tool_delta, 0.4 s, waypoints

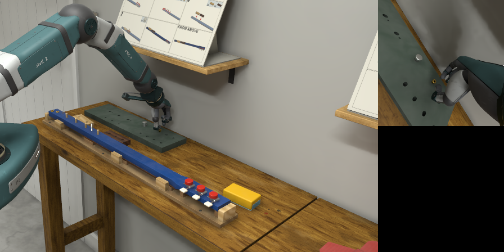R -62 640 1465, 9 100 -1, 43 -3 90, 10, tips 18 29 106, 18 65 108, 7 43 74. Base. Camera 1547, 2 39 92, 100 -5 0

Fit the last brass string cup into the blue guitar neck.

R507502504500500499501t500500500i500500500m500500499 B500500500
